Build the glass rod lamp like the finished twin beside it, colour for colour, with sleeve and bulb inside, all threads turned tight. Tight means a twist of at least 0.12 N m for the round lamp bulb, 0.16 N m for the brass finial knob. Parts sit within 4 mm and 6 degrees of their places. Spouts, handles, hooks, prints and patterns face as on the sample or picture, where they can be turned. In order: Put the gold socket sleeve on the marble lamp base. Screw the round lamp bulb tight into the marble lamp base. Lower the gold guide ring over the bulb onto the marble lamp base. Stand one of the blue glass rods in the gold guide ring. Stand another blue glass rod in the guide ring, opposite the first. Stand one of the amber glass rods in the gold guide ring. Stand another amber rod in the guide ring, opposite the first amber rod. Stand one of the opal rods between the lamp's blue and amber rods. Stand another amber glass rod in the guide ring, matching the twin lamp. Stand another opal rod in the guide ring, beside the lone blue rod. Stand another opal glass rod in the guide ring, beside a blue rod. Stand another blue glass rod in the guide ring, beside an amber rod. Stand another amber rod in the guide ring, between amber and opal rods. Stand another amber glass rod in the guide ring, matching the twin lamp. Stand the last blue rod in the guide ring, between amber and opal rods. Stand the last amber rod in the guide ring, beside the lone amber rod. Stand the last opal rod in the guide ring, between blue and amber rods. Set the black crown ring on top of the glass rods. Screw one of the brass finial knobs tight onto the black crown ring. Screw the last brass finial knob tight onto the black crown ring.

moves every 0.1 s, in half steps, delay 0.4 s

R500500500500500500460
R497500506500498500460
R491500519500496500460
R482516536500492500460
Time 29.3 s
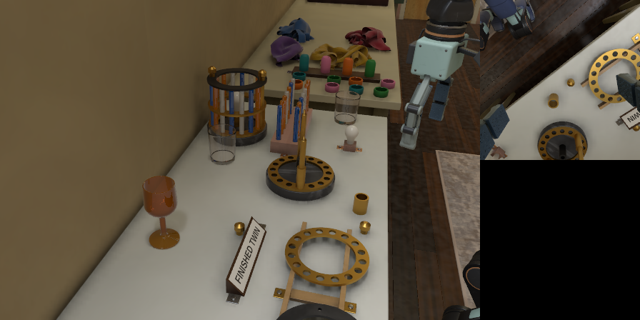C530 R585598445500600500437500422138e666494456

R473542553500490500460
R468566565500490500460
R466578569500490500472
R468586568501490502500
R467590563501490502500
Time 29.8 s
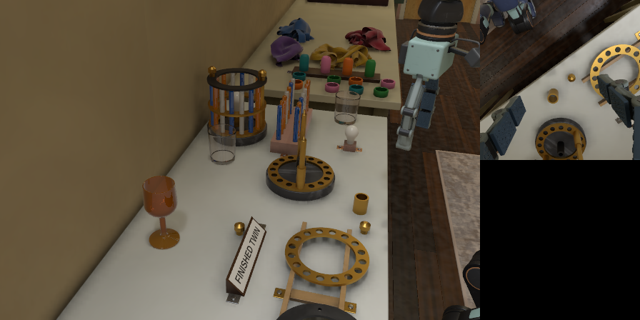C530 R581602452500600499441500419086e661495457

R474590555501490502500
R477588544501492502500
R487572526501494502500
R495554512
R499530503
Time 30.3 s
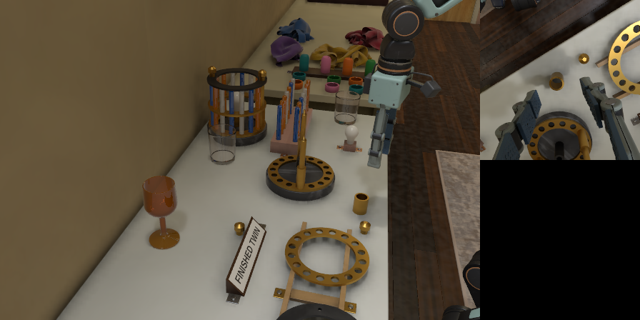C530 R572626470501600499449500414058e642503462

R500512500
hold
hold
R500504500
R500524500
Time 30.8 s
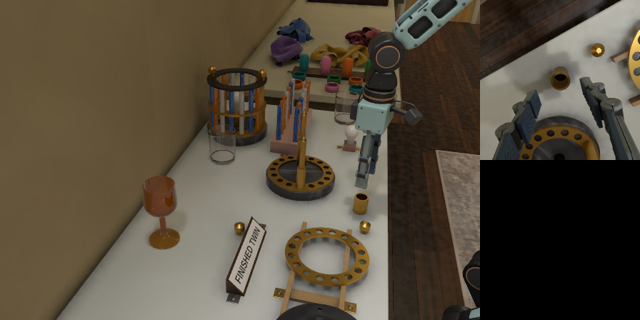C530 R570638473500600500452500412059e634508464

R500550500
R498566501
R498568501
R500556500
R499540498
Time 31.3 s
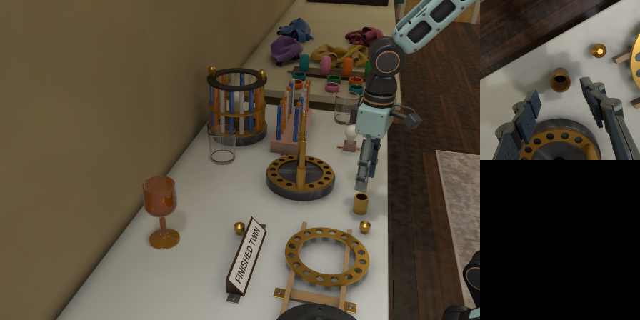C530 R571646473500600500452500413058e631510464

R499520498
hold
hold
hold
R500498500500500500460
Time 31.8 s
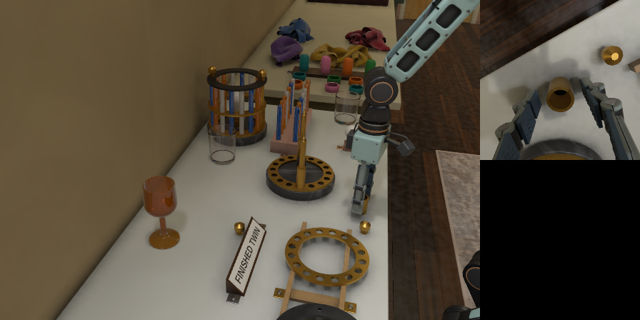C530 R570657473500600500451500413059e624517465

R500500500500500500460
R500500500500500500460
R500500500500500500460
R500500500500500500466
hold
hold
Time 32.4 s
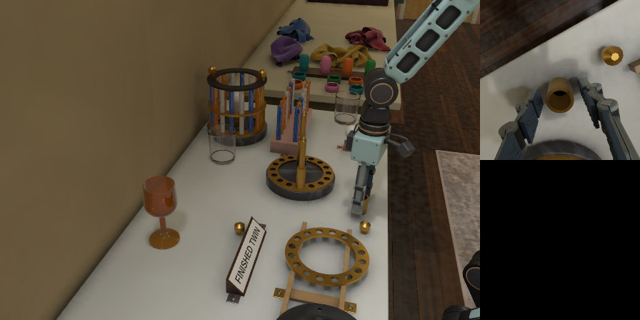C530 R570657473500600500451500413034e624517465

hold
R500496500
R500478500
R500458504
R493446520500498500500
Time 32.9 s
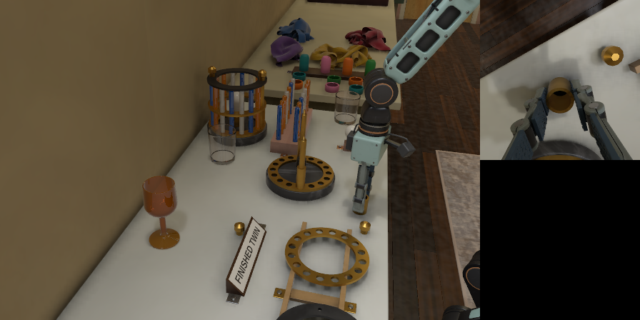C530 R570657473500600500451500413032e624517465

R482442541
R466442564
R451444579
R439454582
R430462578
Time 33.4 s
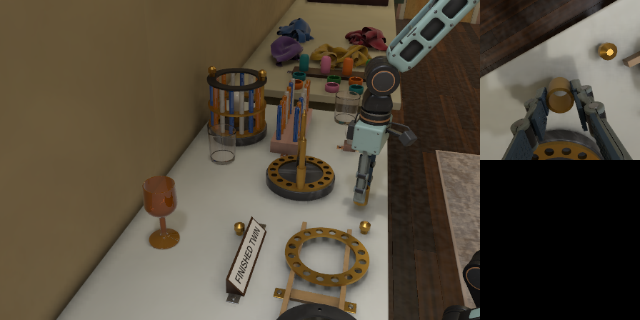C530 R569647476499600500452499412032e629512467

R419470571500498500500
R414478559
R421492544
R437506527502500503500
R463518512
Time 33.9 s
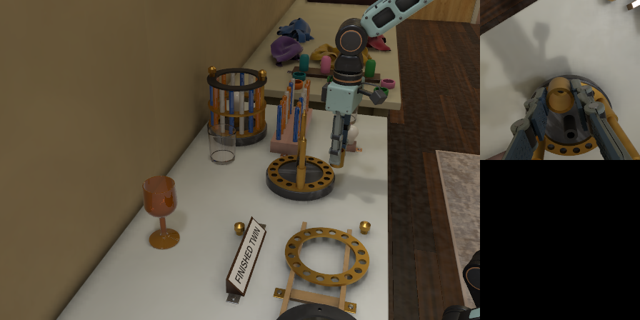C530 R554634497500600499452499412032e624519476

R486524504
R498518501
hold
hold
hold
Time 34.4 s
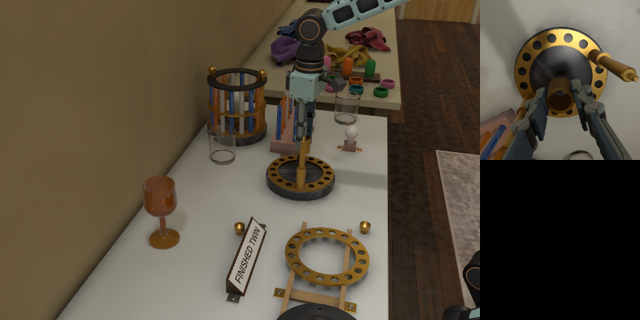C530 R538636505500600499453499412032e615531480

hold
R499504498
R499508498499500498500
R499510498
R500510500
R500510500
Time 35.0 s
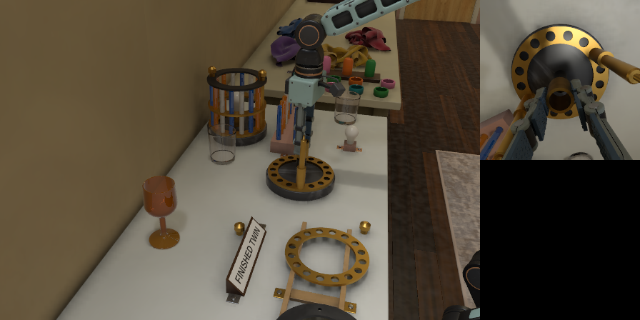C530 R538637505499600499453499412032e615531480

R500510500
hold
hold
hold
R500516500
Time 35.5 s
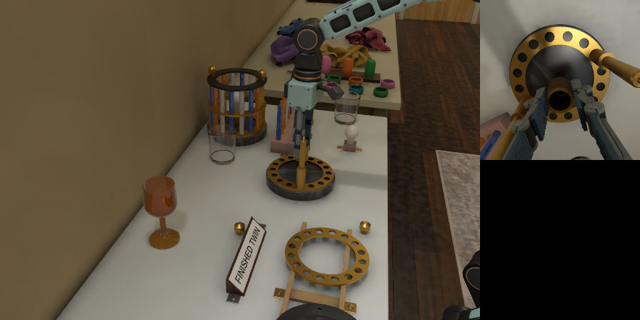C530 R538639505500600499453499412032e614533481

R500532500
R500538500
R500536500
R500530500
R500524500
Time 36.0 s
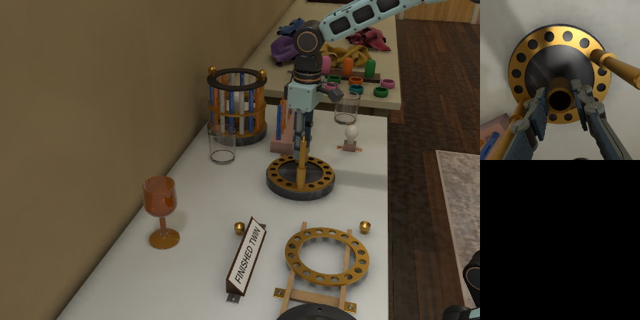C530 R538642505500600499453499412032e613534481

R500512500
hold
hold
R500502500500500500529
hold
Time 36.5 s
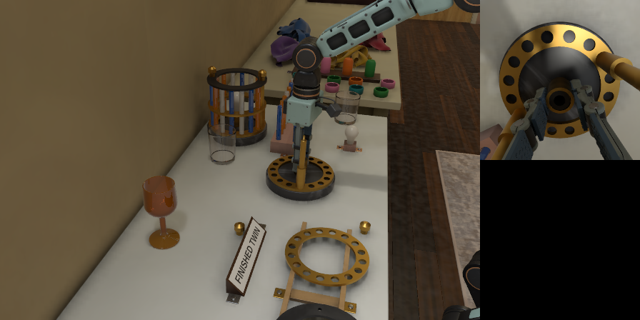C530 R538650505500600499453499412032e611538482

hold
hold
hold
hold
R500484500
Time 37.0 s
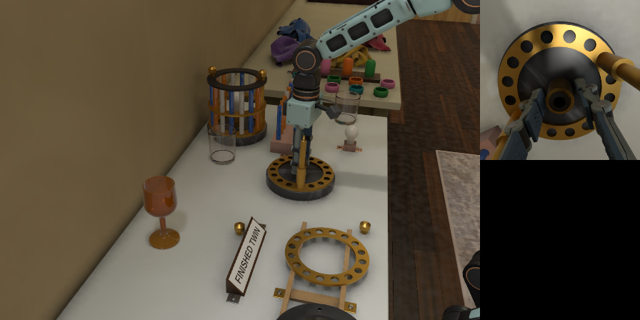C530 R538650505500600499453499412061e611538482

R500458500
R506430499500492500500
R520410498500480500500
R545406497500468500500
R576416495500458500500
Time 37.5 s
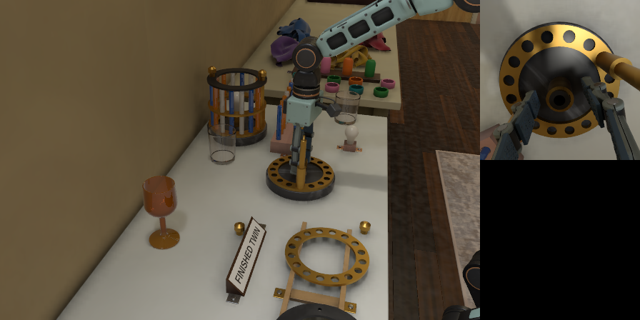C530 R538644505500600499454499411061e612536481

R599432500500450500500
R614448510499446498500
R617466529501442497500
R609482552501440497500
R591498577499440498500
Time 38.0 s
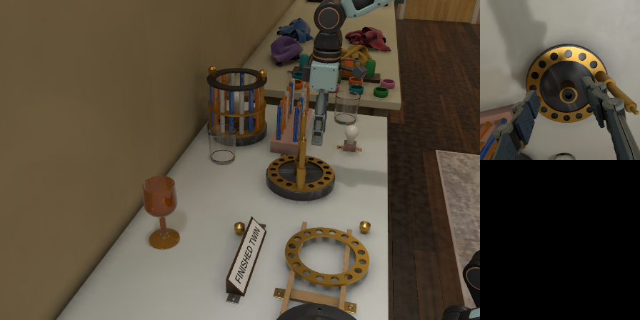C530 R553624504499600499484499401061e629515480

R568512601499440498500
R543524616499442498500
R517532620499444498500e483536566
R502542615501448497500e473548569
R490552598502454499500
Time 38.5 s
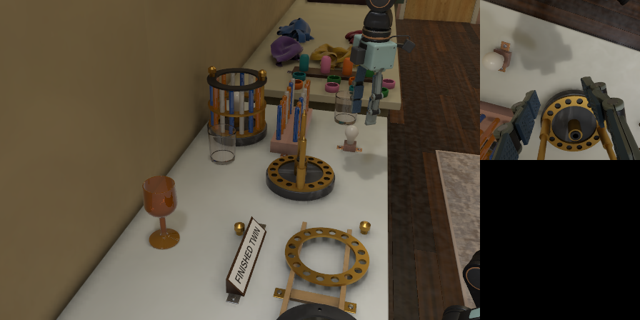C530 R579620521499600500539500408061e648505487

R489554572503464501500
R492550535503478501500
R495534507501490502500
R498516501
hold
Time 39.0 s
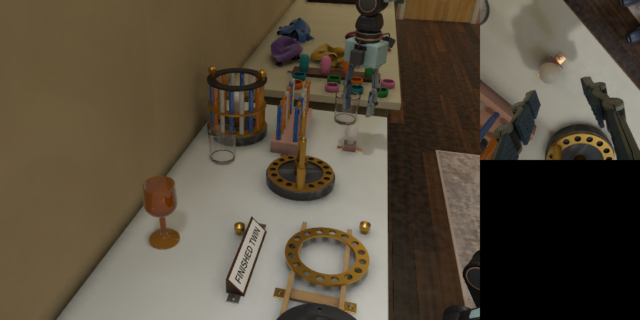C530 R580633550500600499576499435061e642517505

hold
hold
R499520498
R499542498
R500556500
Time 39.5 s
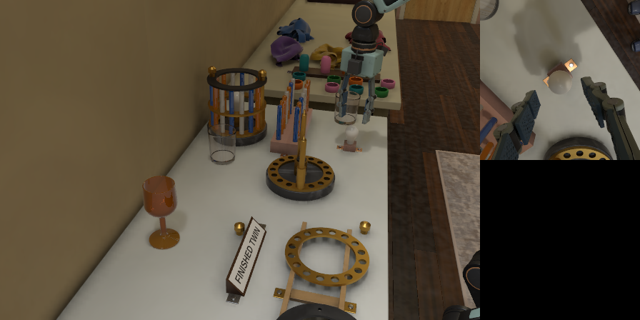C530 R580636550499600499578500437061e641520507

R500554500
R500544500
R500530500
R500516500
hold
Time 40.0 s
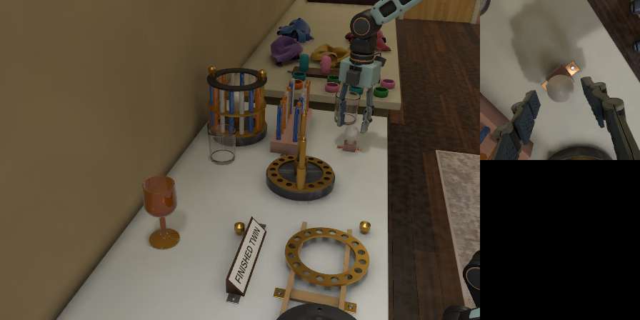C530 R580647550499600499578500437061e638524510

hold
hold
R500500500502500499475
hold
hold
hold
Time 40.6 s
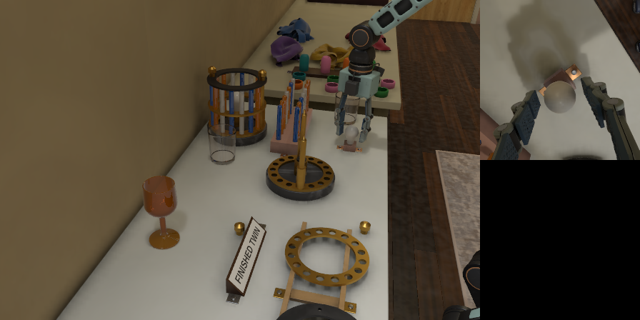C530 R580651550499600499578500437061e637526511

hold
hold
R500494500
R500484500
R500478500
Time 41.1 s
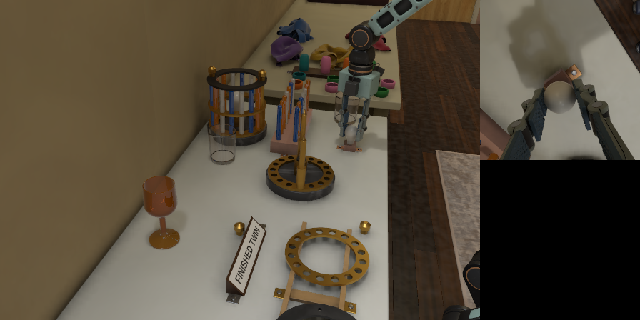C530 R580651550500600500578500437038e637526510

R500476500
R499474498498496501500
R498468497498490501500
R493462481500478500500
R483456455500462500500
R474454436500450500500
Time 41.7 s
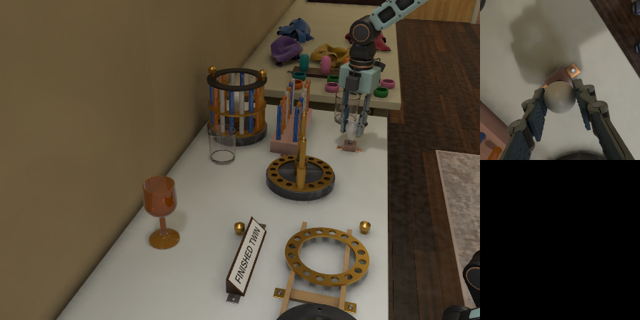C530 R580645550499600499579500438038e639523509

R468458429500442500500
R460464428499438498500
R455468427499436498500
R450472430500434500500
R446474435500432500500
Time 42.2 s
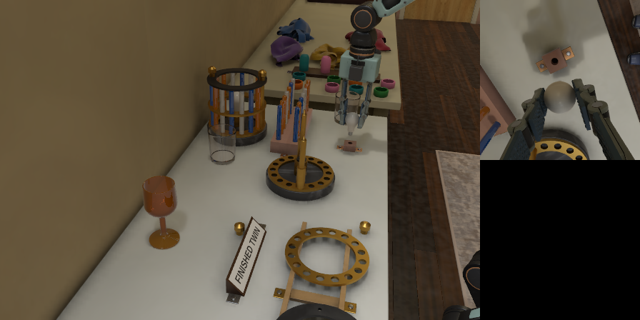C530 R575635540499600499594501466038e642517504

R440478438500432500500
R433482442500432500500
R429486446498436501500
R425490451498438501500
R426500457500444500500
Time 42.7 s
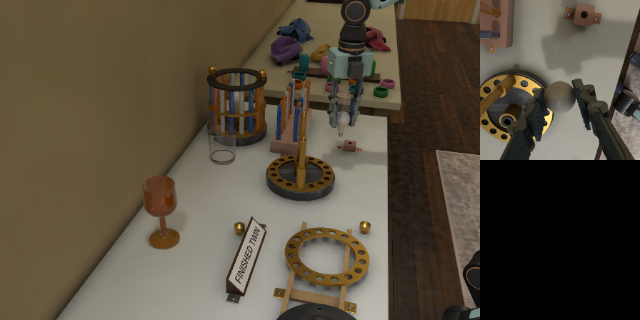C530 R561626519500600500594500534038e638517500

R433512465500450500500
R449524476500460500500
R476530491499476503500
R492526498499490503500
hold
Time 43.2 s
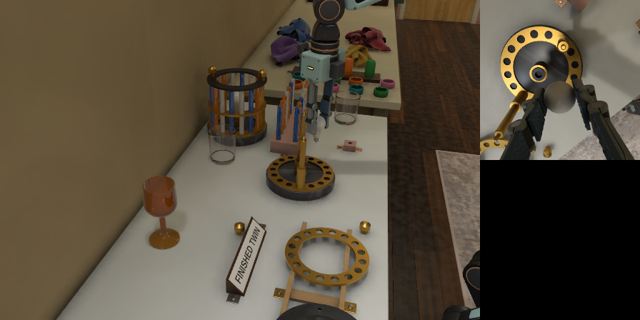C530 R541625506501600499562500579038e625529498

hold
hold
R501512502
R501524502
R501526502
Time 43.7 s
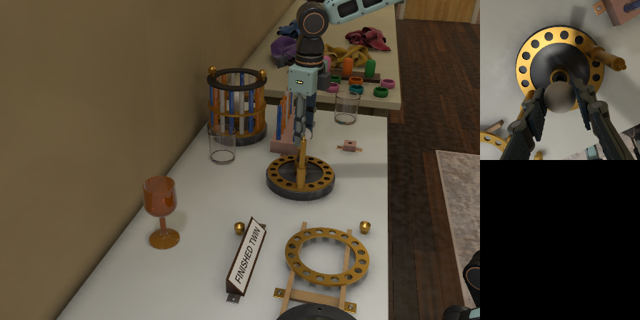C530 R538630505500600499553501585038e622533499

R500518500
R500512500
R500510500
hold
R502504499
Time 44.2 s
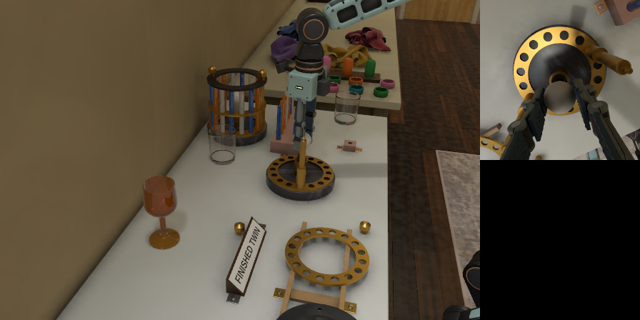C530 R538634505500600499553501585038e621534500

hold
hold
R502504499500548500500
R502504499500596500500
R502504499500614500500
R501504497500616500500
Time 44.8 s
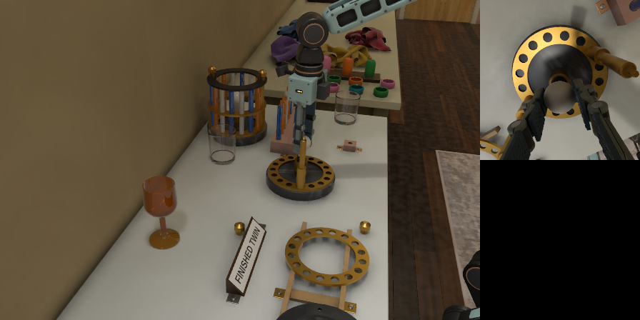C530 R538635505500600499553501585038e621535500

R499504498500618500500
R499504498499618498500
R500504500500616500500
R500504500500616500500
R500504500500618500500
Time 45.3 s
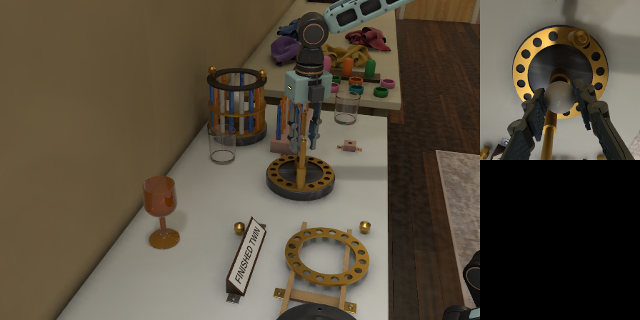C530 R538636505499600499600501502038e619532493

R500502500500618500500
R500502500500616500500
R500502500500616500500
R500502500500616500500e486504464
R500502500500616500500
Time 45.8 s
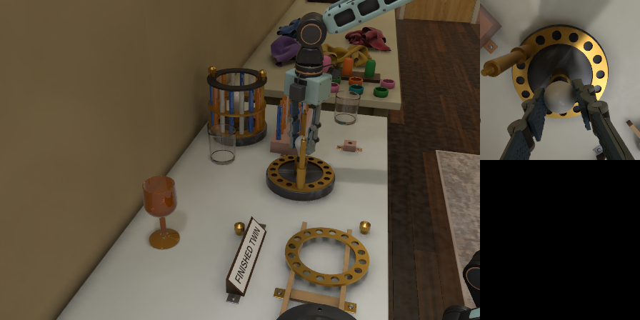C530 R538636505499600499548500412038e617531486

R500500500500616500500
R500500500500614500500
R500498500500614500500
R501498502500616500500
R501498502500614500500
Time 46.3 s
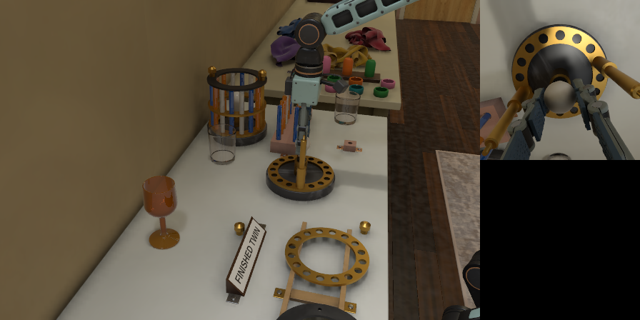C530 R538636505500600500444500417038e614531477

R501496502500614500500
R501496502501616502500
R501494502501614502500
R501494502500614500500
R501494502500616500500
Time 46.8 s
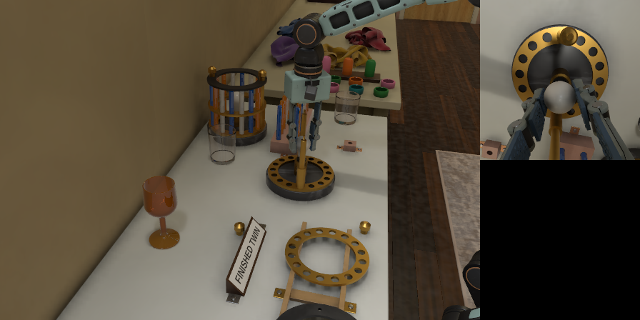C530 R538636505500600499400500500038e612533471

R500494500502616499500
R502494499502608499500
R502494499503568501500
hold
R500494500500502500500
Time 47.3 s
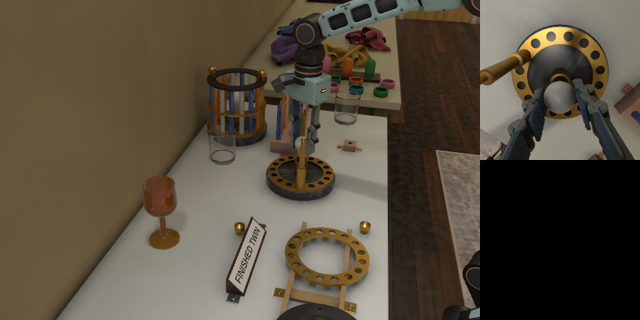C530 R538636505500600499453501588038e610535464

hold
hold
R500494500500500500512
hold
hold
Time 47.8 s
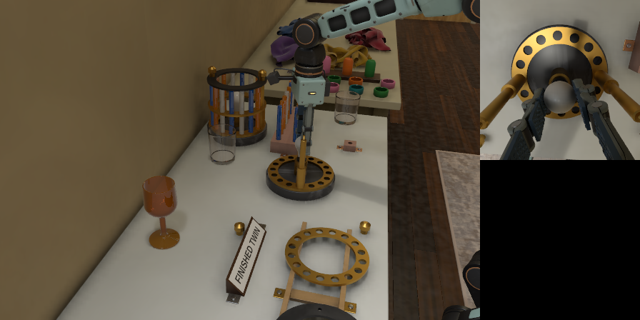C530 R538636505500600499492501600038e609536462

hold
R502504499500492500500
R502504499500452500500
R500502500500408500500
R499502503500388500500
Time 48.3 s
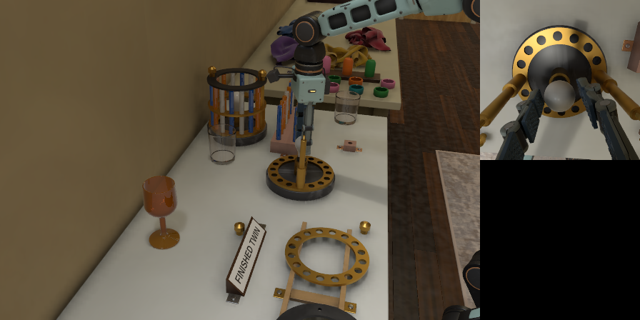C530 R538635505500600499492501600050e609536462

R500500500500386500500
R500500500500386500500e507492519
R500502500500384500500
R499502498499384498500
R500500500499384498500
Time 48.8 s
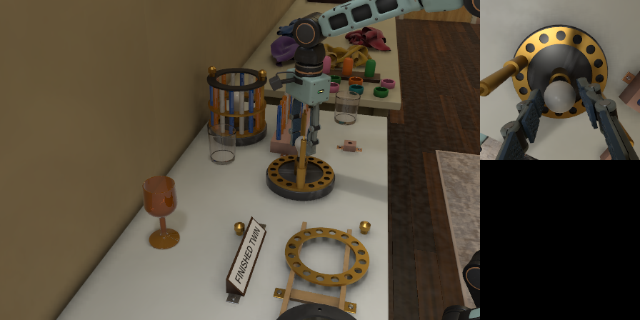C530 R538636505500600500424500565050e611533467

R500500500500384500500
R500500500500386500500
R499500498500386500500
R499500498500384500500
R500500500499386498500
